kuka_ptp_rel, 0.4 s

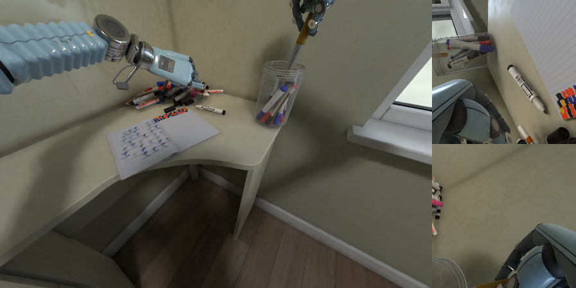R joints 106 92 -28 109 -112 89 -161, 655 -306 259, 24 -37 -90, 97 18 19, 0, tips 16 68 128, 18 98 127, 7 69 66, -10 65 57, -22 63 50. L joints 127 50 -90 58 -32 45 57, 823 -36 85, 83 -15 -54, 30 93 22, 7, tips 18 -67 126, 17 -111 127, 6 -70 81, -9 -63 72, -20 -61 63. Torso joints 74. Camera 277 -18 275, 74 -15 -66, -21 -98 0

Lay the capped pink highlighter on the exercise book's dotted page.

R: PTP_REL {A1 -0.86, A2 -0.48, A3 -0.83, A4 1.32, A5 -1.76, A6 0.40, A7 3.04}
L: PTP_REL {A1 -1.19, A2 -2.18, A3 0.92, A4 -4.09, A5 0.47, A6 1.50, A7 -2.21}
L: GRIP(6.8)
